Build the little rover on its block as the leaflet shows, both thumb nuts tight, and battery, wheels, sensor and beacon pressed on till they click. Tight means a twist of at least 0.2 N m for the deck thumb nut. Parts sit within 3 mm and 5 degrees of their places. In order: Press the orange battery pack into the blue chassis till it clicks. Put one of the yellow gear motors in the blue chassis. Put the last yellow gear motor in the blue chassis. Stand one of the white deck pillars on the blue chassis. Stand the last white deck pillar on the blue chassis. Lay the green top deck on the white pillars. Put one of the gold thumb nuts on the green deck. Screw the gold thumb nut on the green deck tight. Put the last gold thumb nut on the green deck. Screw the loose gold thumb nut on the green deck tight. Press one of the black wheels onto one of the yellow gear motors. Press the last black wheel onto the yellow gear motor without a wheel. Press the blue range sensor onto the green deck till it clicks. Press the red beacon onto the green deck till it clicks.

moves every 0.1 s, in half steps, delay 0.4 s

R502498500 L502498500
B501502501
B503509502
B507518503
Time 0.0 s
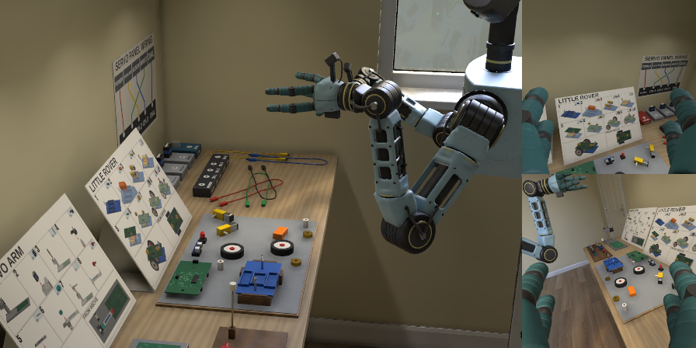C522 R558672810456507410413522544112t519434631i519566631m481566631r481434631e645698828 L515624679414507551551497586111t519566631i519434631m481434631r481566631e582694653

B510527505
B513535508
B516544510
L503500494 B519551511
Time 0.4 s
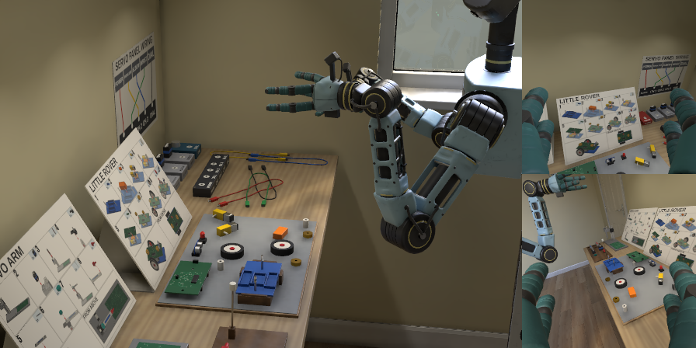C522 R556672808457507410413522544112t519434631i519566631m481566631r481434631e642698826 L514624677414507550550497587111t519566631i519434631m481434631r481566631e580694650

B521556512
R501500496 B522561513
B524565513
B525568514
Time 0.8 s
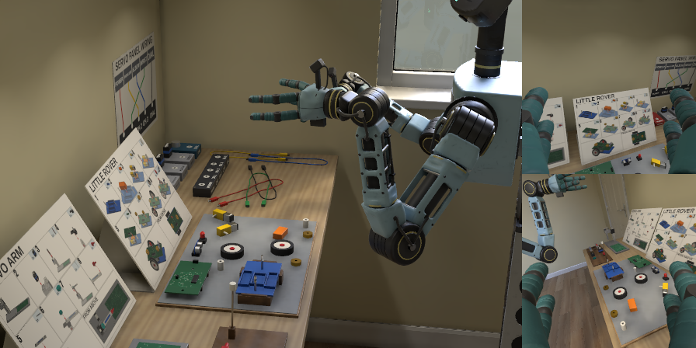C522 R544672793459507409412522542112t519434631i519566631m481566631r481434631e632698816 L505624661413507548548497588111t519566631i519434631m481434631r481566631e573694639

B525569515
B525569515
B524567514
B523564513
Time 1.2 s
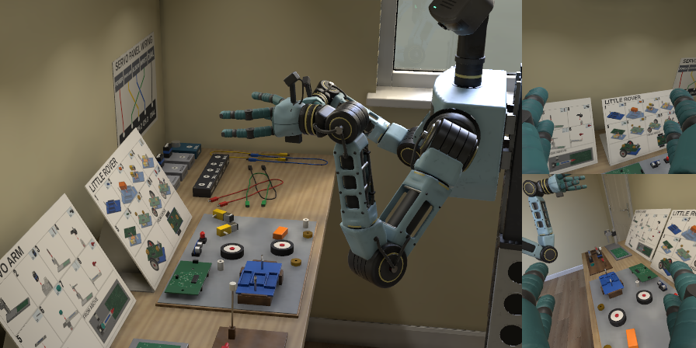C522 R524672768462507408410522539112t519434631i519566631m481566631r481434631e612698794 L490624634411507545545497589111t519566631i519434631m481434631r481566631e560694615

B522560513
B521555512
B518549510
B516542509
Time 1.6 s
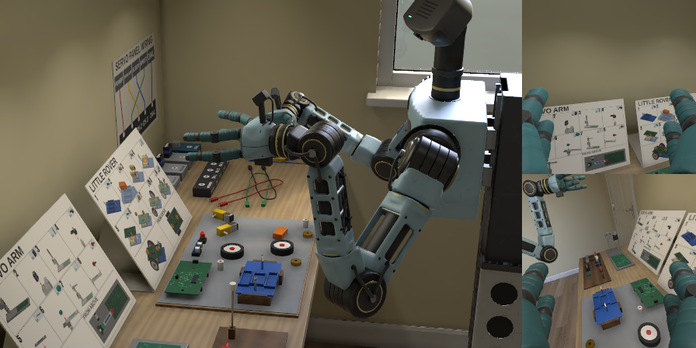C522 R501672735466507406409522534112t519434631i519566631m481566631r481434631e586698763 L473624600409507541541497591111t519566631i519434631m481434631r481566631e543694581

B513534507
B510526506
B506517503
hold
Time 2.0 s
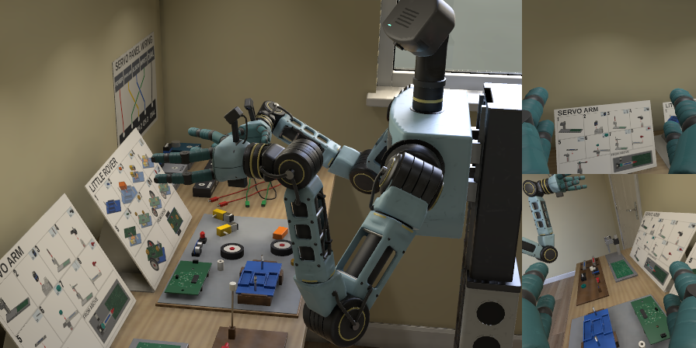C522 R487672713469507405408522532112t519434631i519566631m481566631r481434631e571698744 L463625577408507538538497592111t519566631i519434631m481434631r481566631e533694561

hold
hold
B500500500 E494501
E473503
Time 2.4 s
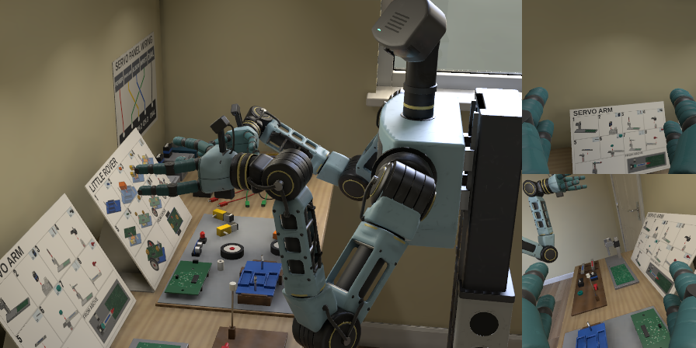C522 R482672705470507405407522531112t519434631i519566631m481566631r481434631e566698736 L459625568407507537537497593111t519566631i519434631m481434631r481566631e529694553

E441507
E406511
E379514
E364515
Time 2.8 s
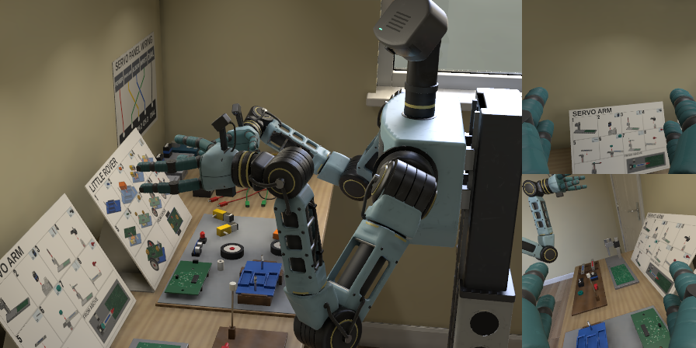C522 R482672706470507405407522531112t519434631i519566631m481566631r481434631e566698736 L460624569407507537537497593111t519566631i519434631m481434631r481566631e530694553

E366515
E383513
E414510
hold
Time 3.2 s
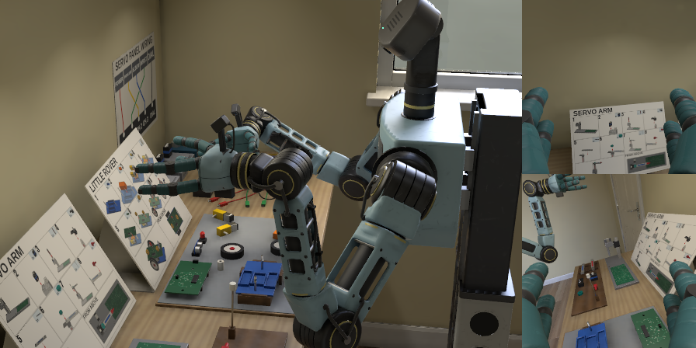C522 R482672705470507405407522531112t519434631i519566631m481566631r481434631e565698736 L460624569407507537537497593111t519566631i519434631m481434631r481566631e530694553

hold
hold
hold
hold
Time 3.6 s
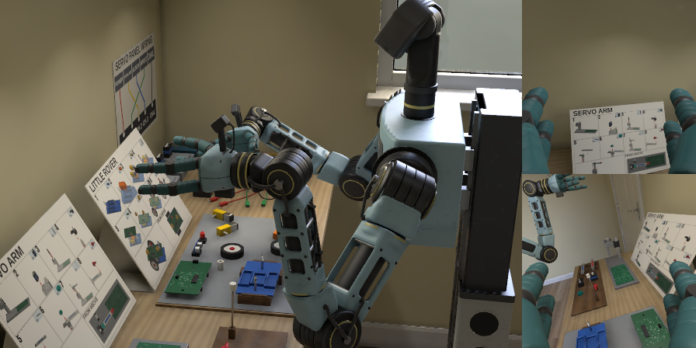C522 R482672705470507405407522531112t519434631i519566631m481566631r481434631e565698736 L460624569407507537537497593111t519566631i519434631m481434631r481566631e530694553

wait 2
R494482495489504491500t500509500i500491500m500491500r500509500
R485462489475508481500t500512500i500488500m500488500r500512500
R470434482454510466500t500511500i500489500m500489500r500511500
R463414479436510454500t500511499i500490499m500490499r500510499
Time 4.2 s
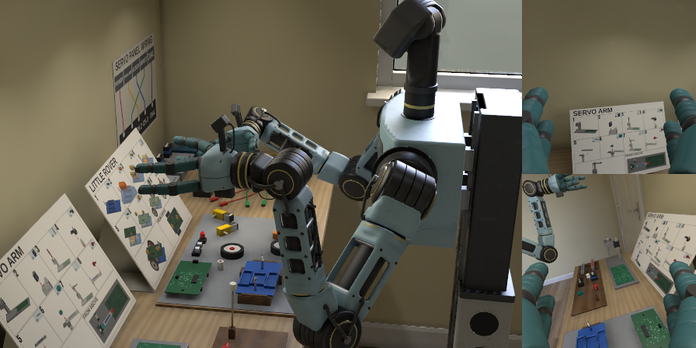C522 R482672705470507405407522531112t519434631i519566631m481566631r481434631e565698736 L460624569407507537537497593111t519566631i519434631m481434631r481566631e530694553

R460402482426508447500t500511500i500489500m500489500r500511500
R462396488421504443500t500511500i500489500m500489500r500511500
R467398494418498443500t500510500i500488500m500488500r500512500
R468402500418492443500t500505500i500496500m500496500r500504500
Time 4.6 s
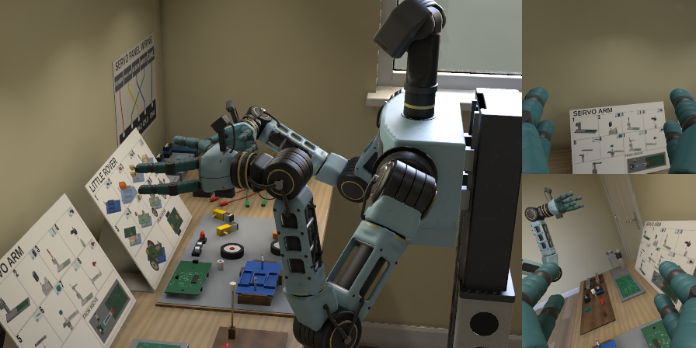C522 R478664703466493406414542528090t519448631i519553631m481553631r481447631e563699734 L460624569407507537537497593111t519566631i519434631m481434631r481566631e530694553

R472408505418488445500t500504500i500496500m500496500r500504500
R474412508418482445500t500503500i500496500m500496500r500504500
R476418514417478448500t500511499i500482498m500482498r500518498
R477424519418474450500t500504500i500495500m500495500r500505500
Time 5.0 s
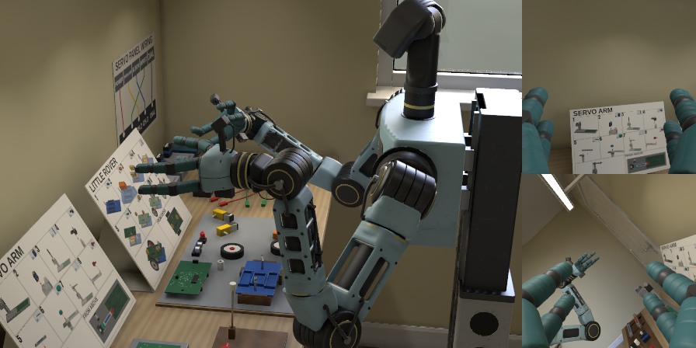C522 R471647702459466415433574502065t519460631i519542631m481541631r481458631e559700729 L460624569407507537537497593111t519566631i519434631m481434631r481566631e530694553

R479430522418470453500t500498500i500501500m500501500r500499500
R477436523418466453500e485504472
R478444525419464454500e486502473
R477452526419462454500
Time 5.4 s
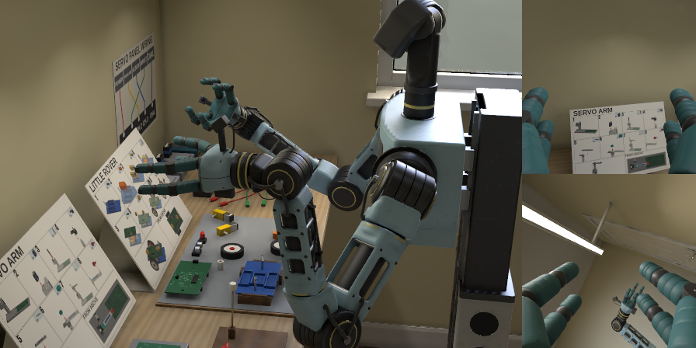C522 R467633704454444431460582460048t519467631i519531631m481531631r481469631e557701724 L460624569407507537537497593111t519566631i519434631m481434631r481566631e530694553

R475460527420460456500
R475468527420458459500
R472476527421456460500
R471486525421456460500
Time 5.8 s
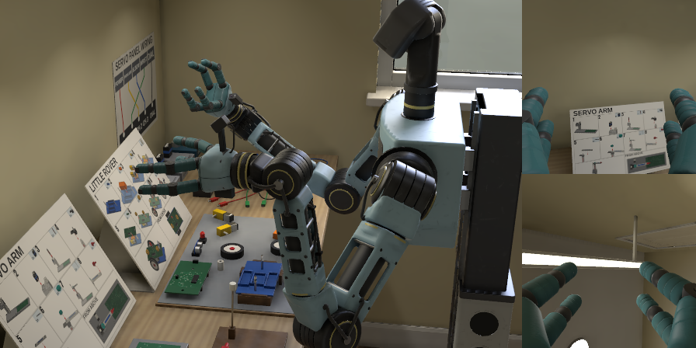C522 R463623708449430450492562422059t519462631i519537631m481537631r481463631e554701721 L460624569407507537537497593111t519566631i519434631m481434631r481566631e530694553

R469494522421456460500
R467502519421456460500
R464512515421456460500
R462522512422456459500
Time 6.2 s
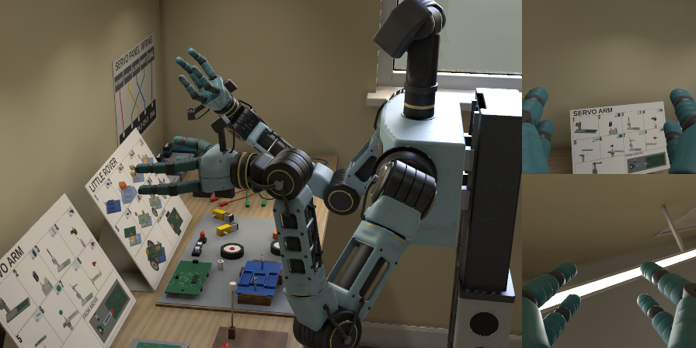C522 R458618713442425469524521405059t519462631i519538631m481538631r481462631e553701720 L460624569407507537537497593111t519566631i519434631m481434631r481566631e530694553

R459534507421458458500
R458544503423460456500
R458554495422462455500
R460564489423462454500
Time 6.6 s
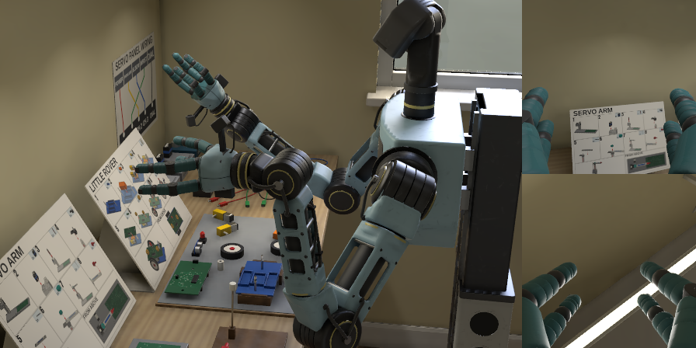C522 R451619716431429486546472416059t519462631i519538631m481538631r481462631e553700721 L460624569407507537537497593111t519566631i519434631m481434631r481566631e530694553

R462574480423464449500
R464584474424464448500
R469592463427466444500
R475600454427468441500
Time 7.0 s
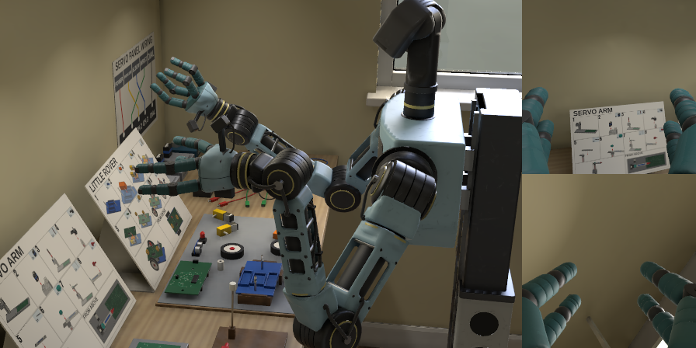C522 R444628716417445497549429450059t519462631i519538631m481538631r481462631e554700723 L460624569407507537537497593111t519566631i519434631m481434631r481566631e530694553

R484606445427470438500
R492610437429472437500
R505614431431476433500
R515614424435476431500
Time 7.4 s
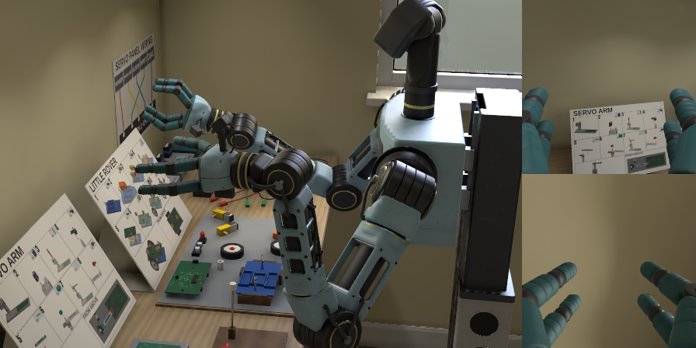C522 R438641712406467498533406488059t519462631i519538631m481538631r481462631e554699723 L460624569407507537537497593111t519566631i519434631m481434631r481566631e530694553

R529616419437480427500
R540614414440482425500
R554614413444486420500
R567612414447492417500e499510457
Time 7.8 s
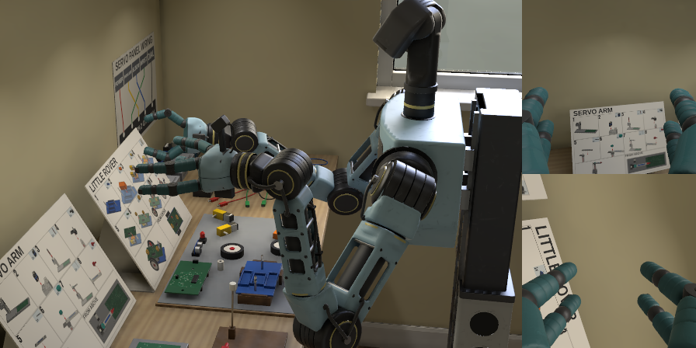C522 R436660701401499490497405530060t519462631i519538631m481538631r481462631e554701720 L460624569407507537537497593111t519566631i519434631m481434631r481566631e530694553

R582608418454498413500
R592604426460506411500
R602602440470516409500
R607600457480526412500
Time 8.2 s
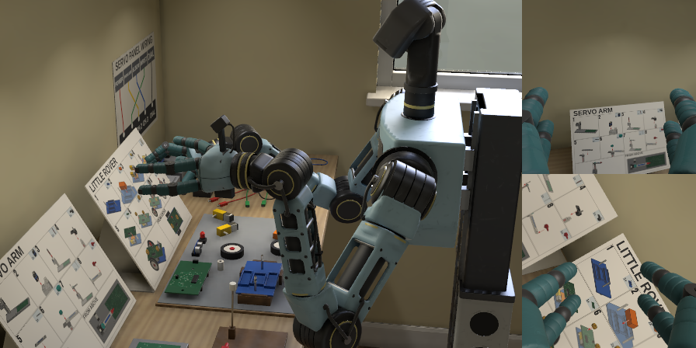C522 R444682685412538473453434559060t519462631i519538631m481538631r481462631e555704712 L460624569407507537537497593111t519566631i519434631m481434631r481566631e530694553

R594586481494532426500
R572570498503532444500
R543544509506524467500
R521522509506514484500
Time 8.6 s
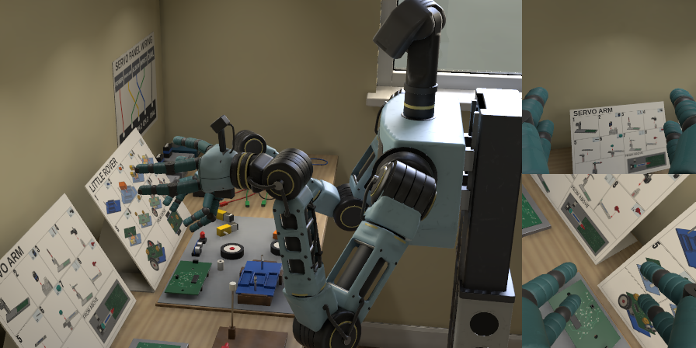C522 R458698675433566466436471571060t519462631i519538631m481538631r481462631e556705706 L460624569407507537537497593111t519566631i519434631m481434631r481566631e530694553

hold
hold
hold
hold
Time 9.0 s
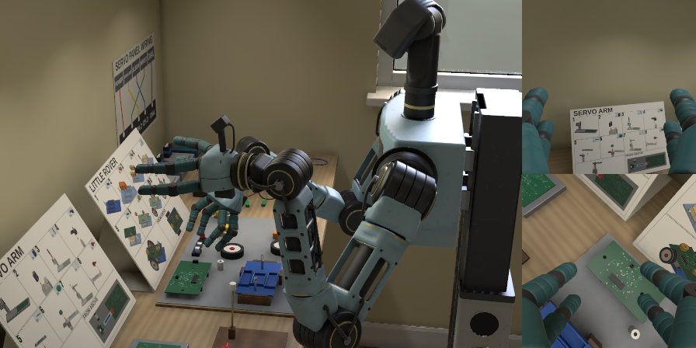C522 R469709674451583475442490581060t519462631i519538631m481538631r481462631e558706701 L460624569407507537537497593111t519566631i519434631m481434631r481566631e530694553

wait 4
R512502521504486495500
R522506541508470490500
R534512569513452484500
R542518588517438479500
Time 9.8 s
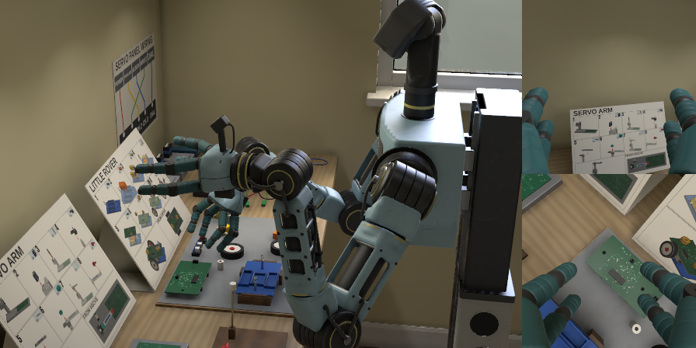C522 R470709674452584477443490582060t519462631i519538631m481538631r481462631e558706701 L460624569407507537537497593111t519566631i519434631m481434631r481566631e530694553

R546520597521428478500e485470608
R548520600524424478500e487456634
R548520600528424480500e494440651
R548522600529424482500e502428645
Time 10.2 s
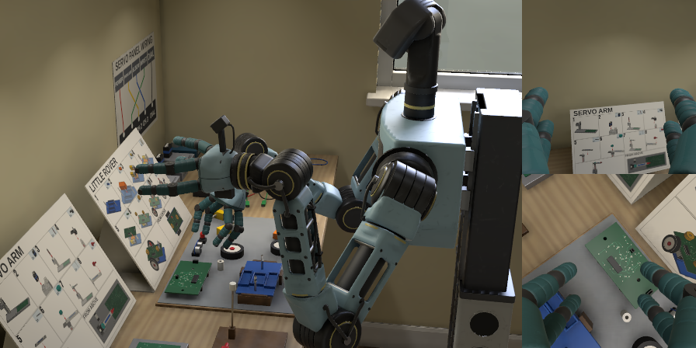C522 R473711681461588473430490570060t519462631i519538631m481538631r481462631e557706705 L460624569407507537537497593111t519566631i519434631m481434631r481566631e530694553

R550522599531424485500e509418635
R551522596532424490500e519414624
R551522594533424494500e527414611
R551524594532424497500e534426591
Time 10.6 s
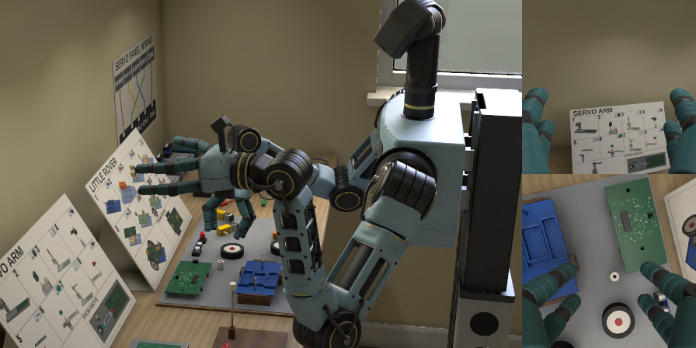C522 R482715698485596476405492529060t519462631i519538631m481538631r481462631e556697730 L460624569407507537537497593111t519566631i519434631m481434631r481566631e530694553

R553524590532424500500
R554524587532424504500
R554522584530424508500
R556524583531424513500
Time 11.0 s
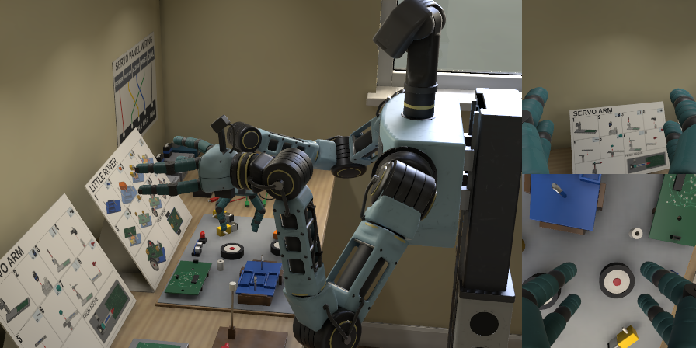C522 R489719711495599489401494491060t519462631i519538631m481538631r481462631e558687745 L460624569407507537537497593111t519566631i519434631m481434631r481566631e530694553

R557524582529424517500
R559524581527424518500
R557522577524426520500
R554520570521432519500
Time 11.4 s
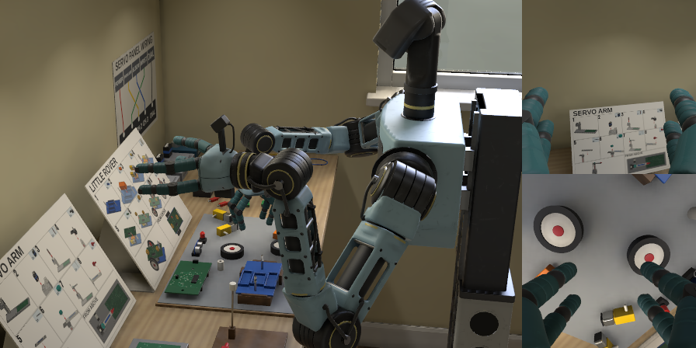C522 R497723726493600504414496449060t519462631i519538631m481538631r481462631e567678756 L460624569407507537537497593111t519566631i519434631m481434631r481566631e529694553

R544514555514448517500
R531508537509464513500
hold
R507502507502490503500
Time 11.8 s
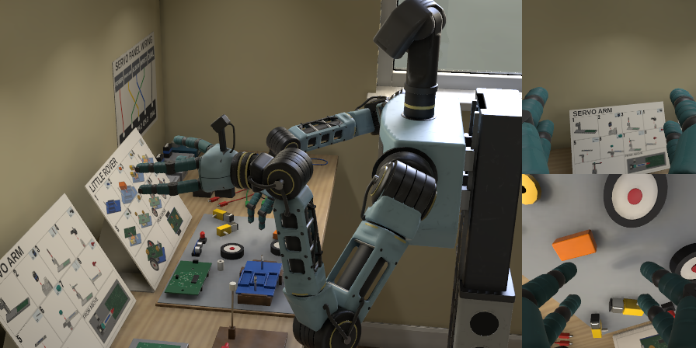C522 R506727741476596514447499415060t519462631i519538631m481538631r481462631e587661767 L460624569407507537537497593111t519566631i519434631m481434631r481566631e529694553

R504500502
hold
hold
hold
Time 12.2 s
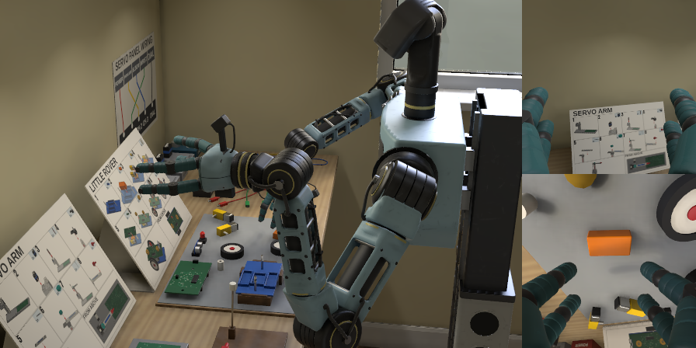C522 R510728745469594513461500408060t519462631i519538631m481538631r481462631e592650768 L460624569407507537537497593111t519566631i519434631m481434631r481566631e529694553

hold
hold
R500498497
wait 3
R507518493
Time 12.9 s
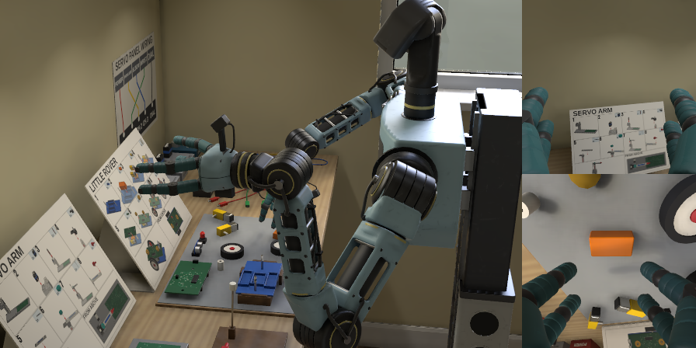C522 R510728745468594513462500408060t519462631i519538631m481538631r481462631e592649768 L460624569407507537537497593111t519566631i519434631m481434631r481566631e529694553

R511538488497502500500
R511552488
R509550491
R507534495500500500500
hold
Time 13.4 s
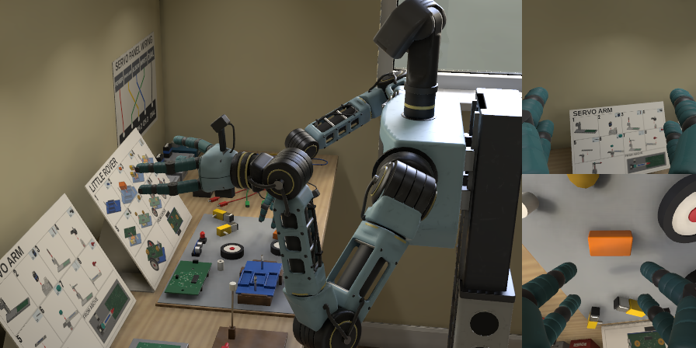C522 R510729745468594513462500408060t519462631i519538631m481538631r481462631e592650768 L460624569407507537537497593111t519566631i519434631m481434631r481566631e529694553

hold
R502500499t500506500i500494500m500494500r500506500
R502500499t500512500i500488500m500488500r500512500
Rt500512500i500488500m500488500r500512500
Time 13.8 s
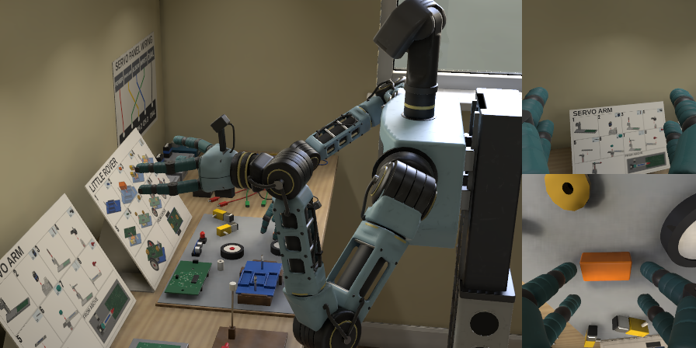C522 R511737744469594512461499408060t519462631i519538631m481538631r481462631e591654768 L460624569407507537537497593111t519566631i519434631m481434631r481566631e529694553

Rt500502500i500498500m500498500r500502500
Rt500510498i500484496m500485496r500515496
Rt500523492i500464485m500467486r500533486
Rt500535484i500449471m500453472r500547472
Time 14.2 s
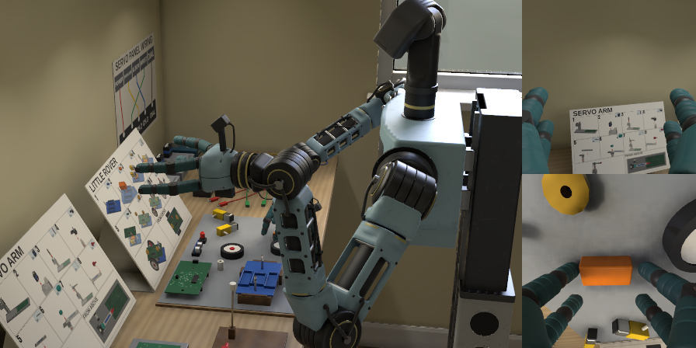C522 R511737743469594513461500408050t519467631i519534631m481534631r481466631e591655768 L460624569407507537537497593111t519566631i519434631m481434631r481566631e529694553

Ri500450471m500464476r500536476
Rt500535485m500478486r500522486
Rt500532487i500453475m500482489r500518489
Rt500529489i500455478m500484491r500516491
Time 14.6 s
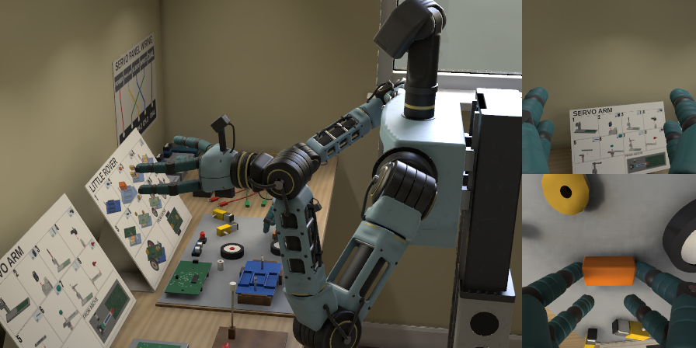C522 R511738743469594513461500408041t519472631i519529631m481509626r481491626e591655768 L460624569407507537537497593111t519566631i519434631m481434631r481566631e529694553

Rt500527491i500457481m500486493r500514493
Rt500526492i500460483m500488494r500512494
Rt500525492i500461484m500489495r500511495
Rt500524492i500463485m500490495r500509495
R502486499t500522493i500465486m500492496r500508496
R502460499t500521494i500466488m500494497r500506497
R499440484i500467488
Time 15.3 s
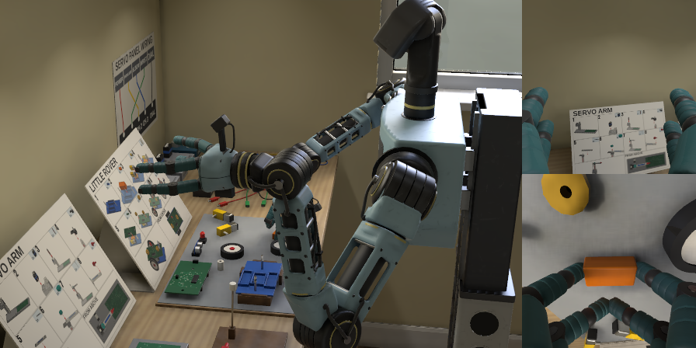C522 R511737743469594513461500408041t519472630i519530631m481505625r481495625e591655768 L460624569407507537537497593111t519566631i519434631m481434631r481566631e529694553

R492434457500496500500t500520495i500468489m500495498r500505498
R484442418500492500500
R477454380500488500500
R472464356500486500500t500520495i500469490m500496498r500504498
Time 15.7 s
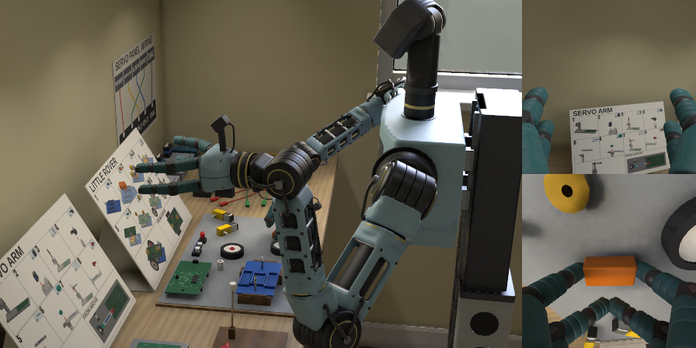C522 R511734743469594513461500408041t519472630i519530631m481506625r481494625e592652768 L460624569407507537537497593111t519566631i519434631m481434631r481566631e529694553

R468468344500484500500t500519495i500470490
R467470342501484502500t500518495i500471491m500497499r500503499
R468470339501484502500t500517495i500472491m500498499r500502499
R468470339501484502500m500499499r500501499
